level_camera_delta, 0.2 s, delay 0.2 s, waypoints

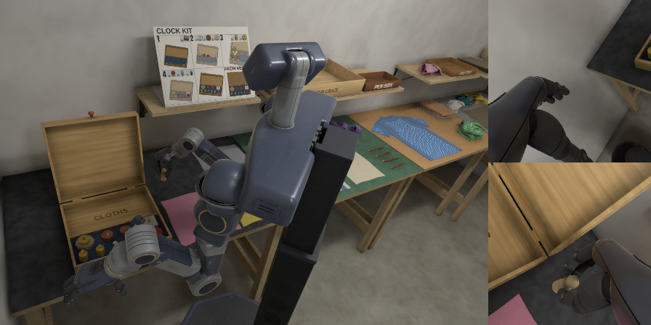R -187 877 1057, 0 100 0, -86 0 50, 12, tips 16 31 124, 24 59 125, 6 58 125, -10 43 56, -22 42 50. L -241 801 481, 0 100 1, 100 0 6, 96, tips 15 12 123, 21 -106 124, 4 -106 125, -13 -107 122, -28 -104 102. Base. Camera 996, 9 59 80, 99 -15 0

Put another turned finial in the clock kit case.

R498495419499503499488t500512497i499495498m500494497r500501500l500500500 L500500500500501500500 B500500499
